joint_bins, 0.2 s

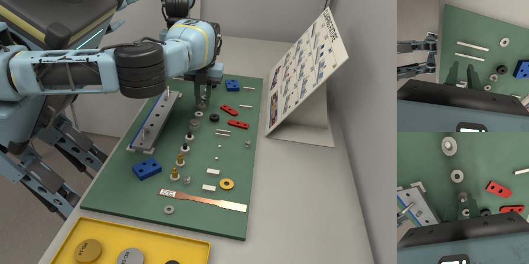R joints 127 -3 -97 80 96 -85 -8, 479 91 858, 1 -1 -100, 100 1 1, 22. L joints 146 59 -109 138 -81 82 -13, 363 230 892, 0 -1 -100, 100 1 0, 21. Torso joints 334. Base. Camera 633 -755 1385, -15 78 -61, 98 21 3

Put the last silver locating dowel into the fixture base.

128 128 128 128 128 128 128 0 128 128 128 128 128 128 128 50 128 128 128 128
